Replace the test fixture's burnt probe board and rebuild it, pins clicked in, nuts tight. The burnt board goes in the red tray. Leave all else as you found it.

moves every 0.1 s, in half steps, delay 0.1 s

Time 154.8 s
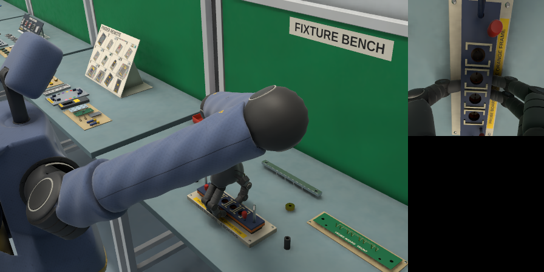C529 R509727535500600500420500440049t500464662i515535662m485535662e527597438

R498496501t500517492i500486495m500486495
R498494501
R496492501t500516493
R496488501
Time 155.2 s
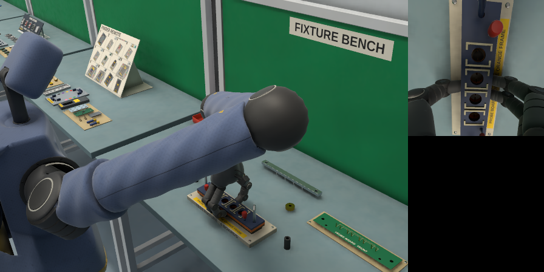C529 R509727535500600500420500440048t500464661i515535662m485535662e527597438

R497486500
R497484500
R498478501
R498468501
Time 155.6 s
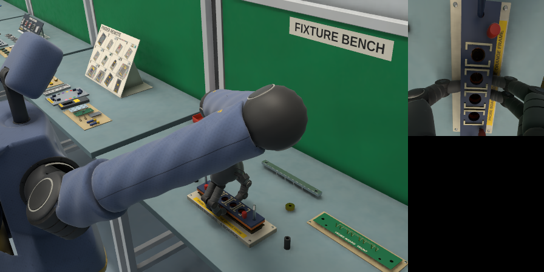C529 R509724535500600500420500440048t500464661i515534662m485534662e526596437

R496454501
R496440501e477472480
R497438500e476470481
R498438501e478474481
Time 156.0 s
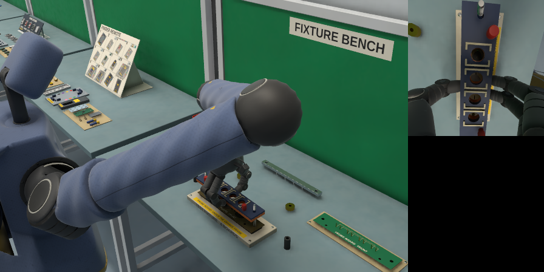C529 R509715535500600501420501440048t500464661i515534662m485534662e523592434

R498438501e480478483
R498440501e479478486
R502446506
R508456511
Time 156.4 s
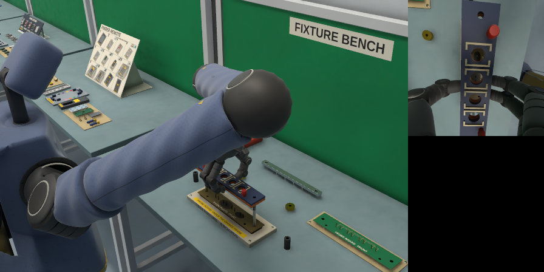C529 R509701536500600501420500440048t500464661i515534662m485534662e517585431

R516474518
R524490525
R535508533e513506530
R547520542e520512540
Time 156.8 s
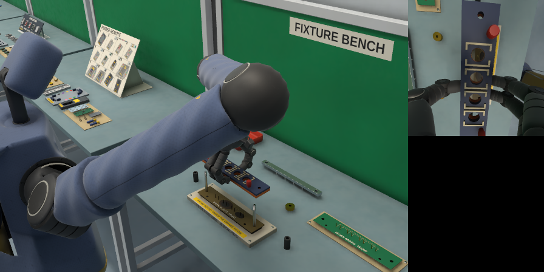C529 R515699541500600500420500440048t500464661i515534662m485534662e518584435

R560532553e525518553
R569538561e530524563
R569538561e529524561
R561534554e525524556
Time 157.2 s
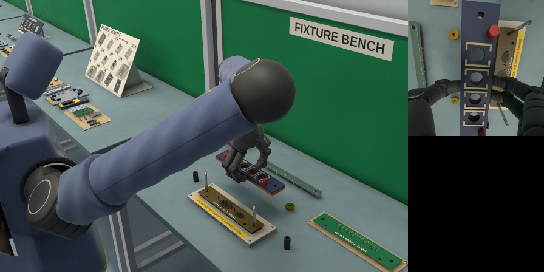C529 R528706551499600500420499440048t500464661i515534662m485534662e522587445

R547530542e521524544
R534530532e518524534
R524534522e518524524
R516542515e519528518
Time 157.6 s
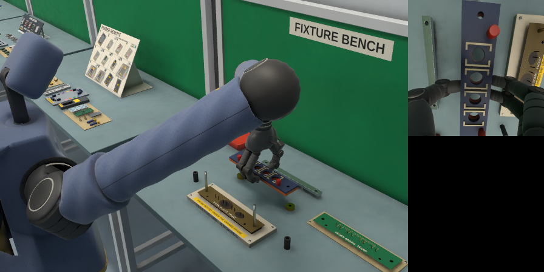C529 R538714560499600500420499440048t500464661i515534662m485534662e526591456

R507550510e519532516
R501556504e520536510
R498544501e516530505
R497528500e512522503
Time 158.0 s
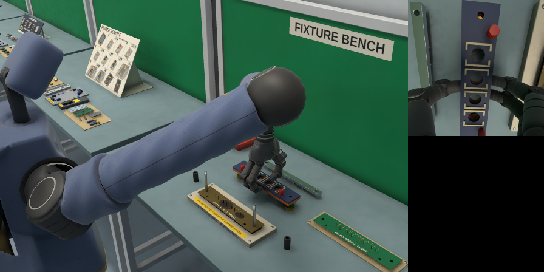C529 R540727561500600500420500440048t500464661i515534662m485534662e531599461

R497510500e507512500
R497502500e504508499
Re502506499
hold
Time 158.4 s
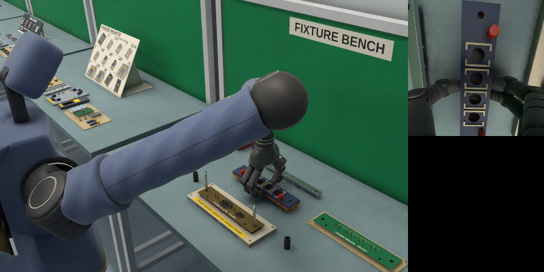C529 R540729561500600500420500440048t500464661i515534662m485534662e532600461

hold
hold
hold
R497494500
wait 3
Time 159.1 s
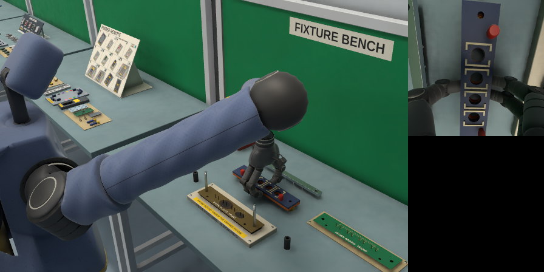C529 R539729561500600500420500440048t500464661i515534662m485534662e531600461

R498498501
R498500501
R497502500
R497504500
R497504500
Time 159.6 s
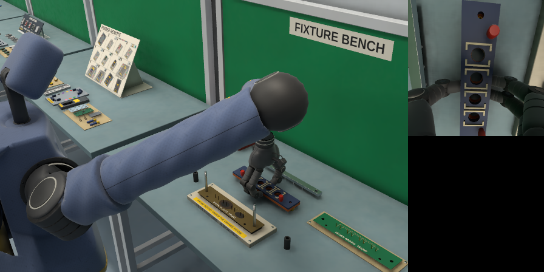C529 R540730561500600500420500440048t500464661i515534662m485534662e532600461

R498504501
R498504501
R497496500t500516495i500487495m500486495
hold
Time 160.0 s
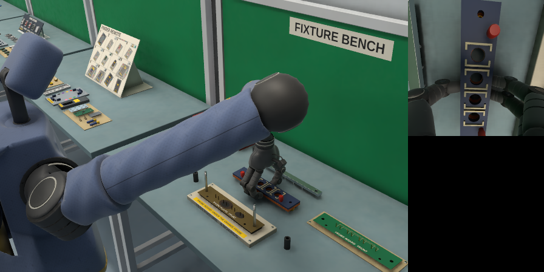C529 R540731561500600500420500440048t500464661i515534661m485534662e532601461

hold
hold
hold
R498496501
Rt500514496i500490497m500490497
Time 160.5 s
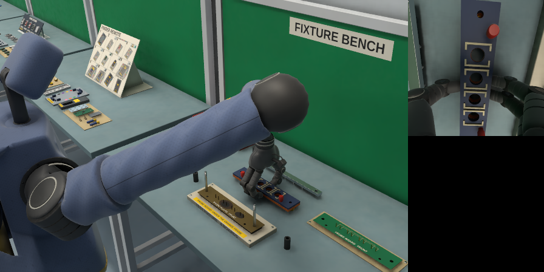C529 R540731561500600500420500440048t500463661i515534661m485534661e532601461

Rt500505499i500496499m500496499
Rt500499501i500500501m500500501
Rt500498502i500502503m500502503
Rt500499502i500501503
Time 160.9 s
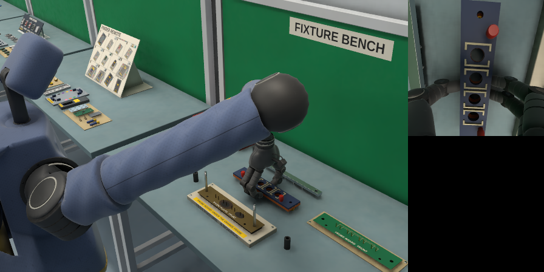C529 R540730561500600500420500440052t500461663i515535663m485535663e532601461

hold
hold
R496488501t500501500
R496474501
R498458501
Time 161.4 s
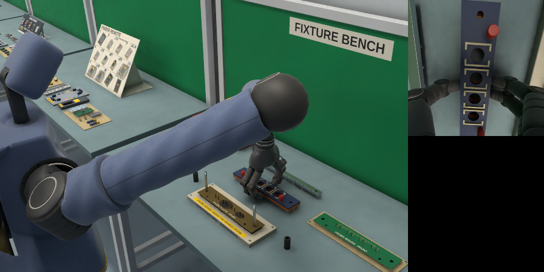C529 R539729561500600500420500440053t500461664i515536665m485536665e531600460

R497448500
R492448496m500499500
R486452491i500501500m500501500e486478485
R477464483e487482480
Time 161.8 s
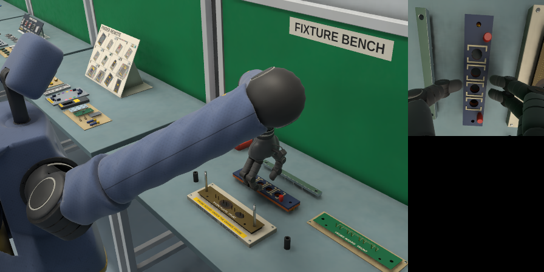C529 R539720560500600500420500440052t500461664i515536665m485536665e529596458

R466474475t500500499e491488472
R455488464i500501500e494496462
R443494455e494500452
R427498443i500501500e493504445
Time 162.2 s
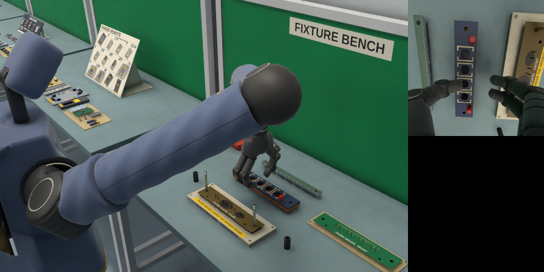C529 R531715554501600501420501440053t500462663i515537665m485537665e526592449

R418500434e490504437
R422498436e488502441
R429500443e491504449
R449500459e494504462
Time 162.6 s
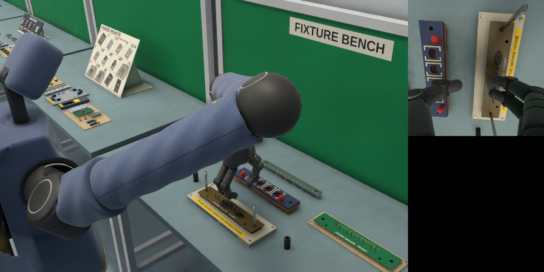C529 R517715542501600501420501440053t500462663i515537665m485537665e524592439

R466500475
R484498489
R493498498
hold
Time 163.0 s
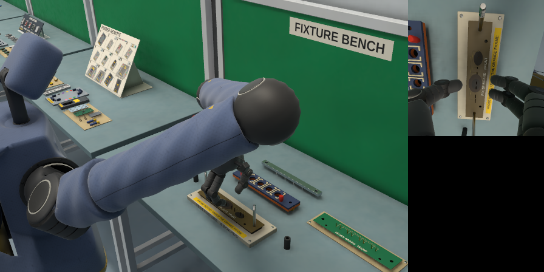C529 R509715536500600501420501440053t500462663i515537665m485537665e523592434

hold
R497508500
R497520500
R498534501
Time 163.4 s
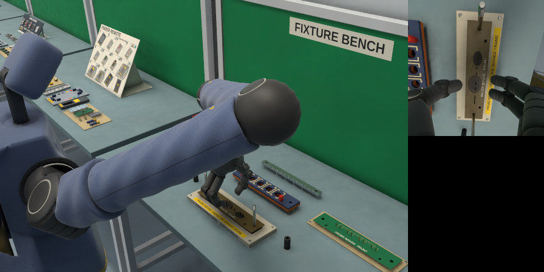C529 R509718535500600500420500440053t500462663i515537665m485537665e524593435

R498540501
R498536501
R497526502e511516504
R496512501e504508502
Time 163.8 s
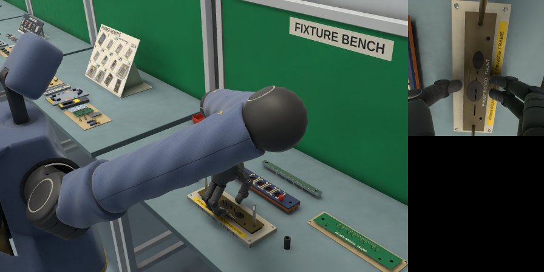C529 R509725535500600500420500440053t500462663i515537665m485537665e526597437

Re502506496
hold
hold
Rt500502497i500496495m500496495
Rt500504495i500495495
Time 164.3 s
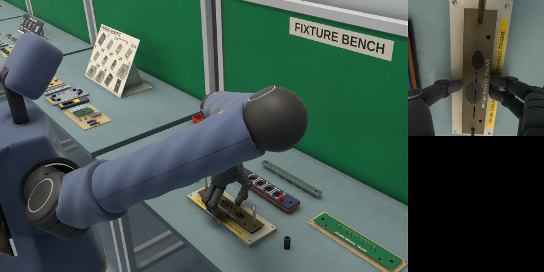C529 R509726535500600500420500440053t500462663i515537665m485537665e527598437

Rt500504496m500496496
Rt500501500i500496499m500496499
Rt500497504i500499500m500499500
Rt500500503i500498499m500498499
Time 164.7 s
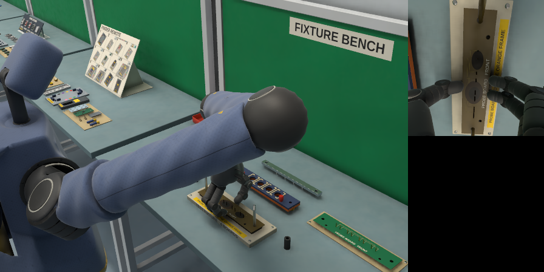C529 R509726535500600500420500440045t500464659i515532660m485532660e527598437

hold
Rt500504498i500497500m500498500
hold
Rt500503498
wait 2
Rm500497499
R498498501
R498494501
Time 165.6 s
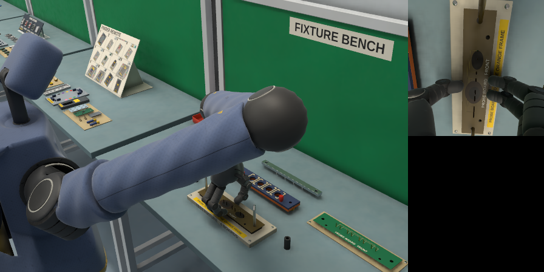C529 R509726535500600500420500440044t500465660i515532660m485532660e527598437

R498490501
R498480501t500502498
R498468501
R497454502t500502499
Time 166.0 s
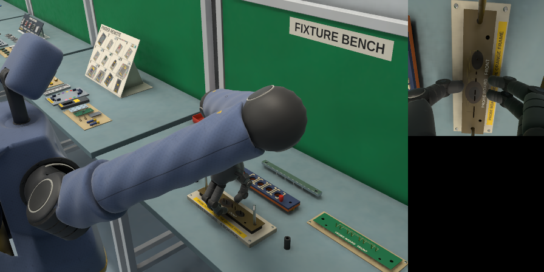C529 R509723535500600500420500440044t500465659i515532660m485532660e526596436

R497442502e480472483
R498436501e476470481
R498436501e476472481
R498436501e478476481
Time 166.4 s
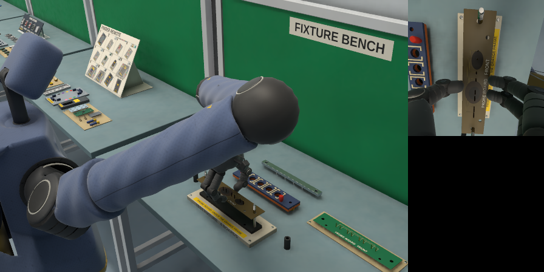C529 R509712535500600501420500440044t500465659i515532661m485532660e522591433

R497436502e479476486
R498438507e481476492
R497444512498502501500e482476499
R497450520
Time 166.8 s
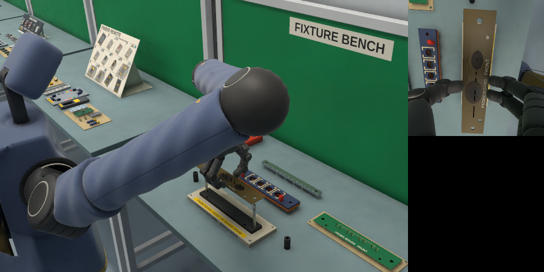C529 R509698537500600500420500441044t500465660i515532660m485532660e516584431

R498456527
R499464536
R499474541
R499484551
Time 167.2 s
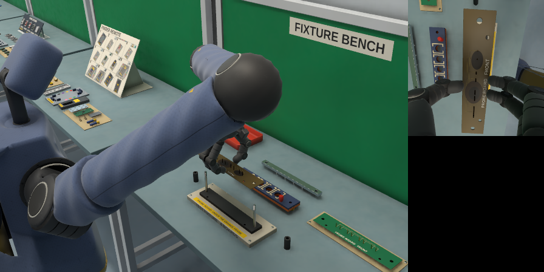C529 R509691543500600500419500441044t500465660i515532660m485532660e514580435

R497490560e505488554
R498498577e507488572
R498502594e510494590
R500504606e512498602
